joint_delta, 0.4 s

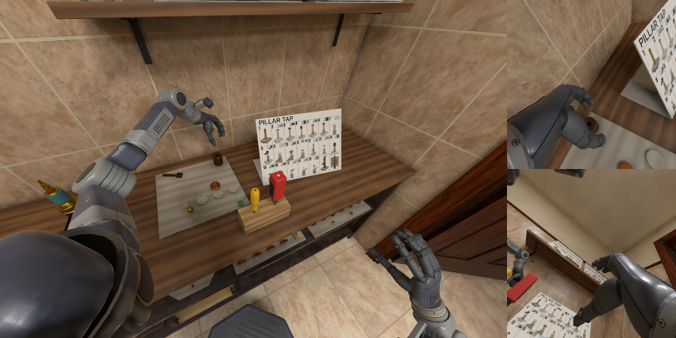R joints 84 -6 -34 87 127 -103 -97, 377 -236 175, 70 71 7, -12 2 99, 96, tips 15 -12 123, 21 106 124, 4 106 125, -13 107 122, -28 104 102. L joints 50 80 -62 54 79 -70 6, 654 366 199, -3 -30 -95, -100 -4 5, 61, tips 15 -7 125, 23 -83 125, 6 -83 125, -10 -40 66, -22 -39 59. Torso joints 549. Base. Head 18 44. Camera 111 27 614, 68 22 -70, 31 -95 0

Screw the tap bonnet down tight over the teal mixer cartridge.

R500500500499500500500500t500500500i500500500r500500500 L482478417521328565700491t500492500i500503500m500504500r500500500l501500499 B500500500
